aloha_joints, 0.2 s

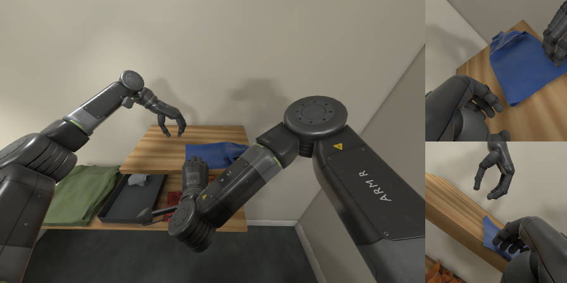R joints 107 -1 -115 123 27 -103 127, 410 74 325, 61 6 -79, 79 7 61, 61, tips 15 8 124, 21 84 126, 4 85 125, -12 86 122, -27 88 109. L joints 92 31 -70 57 113 -86 -55, 570 160 398, 1 -5 -100, -10 99 -5, 27, tips 15 -26 124, 21 -67 125, 4 -68 125, -13 -69 121, -28 -71 109. Torso joints 399. Base. Head 0 35. Camera 81 2 707, 81 0 -58, 0 -100 0
[1.605, 0.540, -1.222, 0.994, 1.974, -1.502, -0.963, 0.28, 0.015, -0.026, 0.124, 0.021, -0.067, 0.125, 0.004, -0.068, 0.125, -0.013, -0.069, 0.121, -0.028, -0.071, 0.109, 1.862, -0.025, -2.003, 2.154, 0.479, -1.805, 2.211, 0.64, 0.015, 0.008, 0.124, 0.021, 0.084, 0.126, 0.004, 0.085, 0.125, -0.012, 0.086, 0.122, -0.027, 0.088, 0.109, 0.399, 0.000, 0.000, 0.000, 0.001, 0.618]

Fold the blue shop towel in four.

[1.605, 0.540, -1.222, 0.994, 1.974, -1.502, -0.963, 0.28, 0.015, -0.026, 0.124, 0.021, -0.067, 0.125, 0.004, -0.068, 0.125, -0.013, -0.069, 0.121, -0.027, -0.071, 0.109, 1.860, -0.015, -2.007, 2.127, 0.467, -1.774, 2.195, 0.64, 0.015, 0.009, 0.124, 0.021, 0.084, 0.126, 0.004, 0.086, 0.125, -0.012, 0.086, 0.122, -0.028, 0.087, 0.109, 0.399, 0.000, 0.000, 0.000, 0.001, 0.618]
